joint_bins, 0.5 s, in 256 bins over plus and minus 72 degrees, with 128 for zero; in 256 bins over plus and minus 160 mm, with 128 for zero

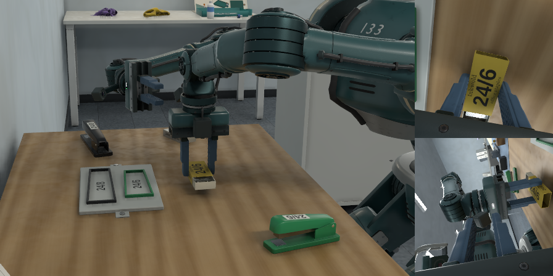R joints 74 49 -85 67 -7 91 -11, 479 -178 159, -33 94 1, 0 1 -100, 24. L joints 100 6 -107 91 -80 74 -6, 413 -44 35, 0 -1 -100, -100 -2 0, 41. Torso joints 247. Base. Camera 613 1060 445, -18 -94 -29, -98 19 1

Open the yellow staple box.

128 128 128 128 128 128 128 55 125 128 126 128 125 126 127 85 128 128 128 128
